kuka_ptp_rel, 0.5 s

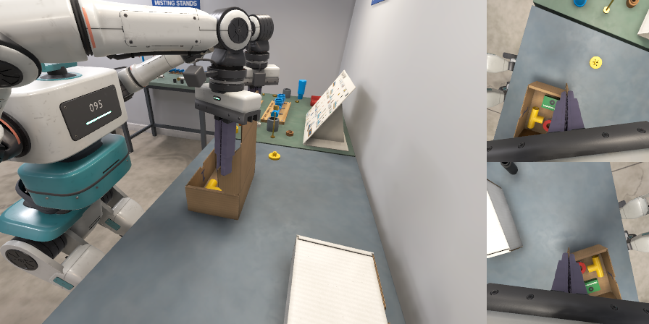R joints 131 13 -125 64 -46 94 -19, 526 -136 987, -3 -6 -100, -84 54 -1, 2. L joints 118 15 -104 54 -67 104 -32, 558 158 989, -2 7 -100, 93 36 1, 2. Torso joints 215. Base. Camera 615 -545 1255, -10 85 -52, 99 13 3

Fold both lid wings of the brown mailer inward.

R: PTP_REL {A1 3.64, A2 0.09, A3 -0.09, A4 8.49, A5 3.67, A6 -5.87, A7 53.37}
R: GRIP(0.1)
L: PTP_REL {A1 4.92, A2 2.81, A3 -4.32, A4 12.45, A5 8.00, A6 -6.73, A7 55.31}
L: GRIP(0.4)
SET_torso({t1 0.9})
